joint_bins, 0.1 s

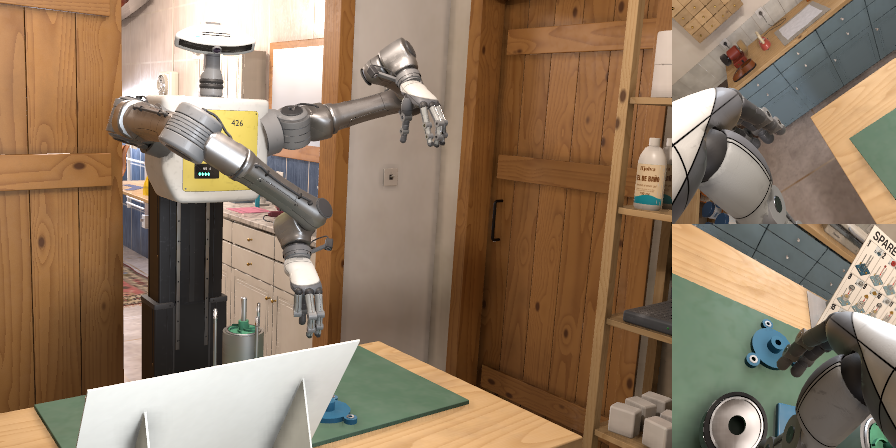R joints 90 22 -105 92 -128 73 -58, 585 3 144, 1 0 -100, 95 -32 0, 72, tips 12 8 134, 26 95 136, 7 97 135, -11 43 71. L joints 70 97 -41 136 87 -80 62, 521 341 553, 0 0 -100, -100 0 0, 104, tips 9 10 133, 25 -112 135, 7 -113 135, -11 -113 131. Torso joints 928. Base. Camera 1878 -830 626, -81 56 -16, 56 83 4

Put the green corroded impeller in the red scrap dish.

134 133 132 132 136 132 126 130 128 131 128 128 125 128 128 125 128 128 128 128 128 128 128 128 128 128 128 255 128 128 128 128 128 128 128 128 128 128 128 128 128 128 128 128
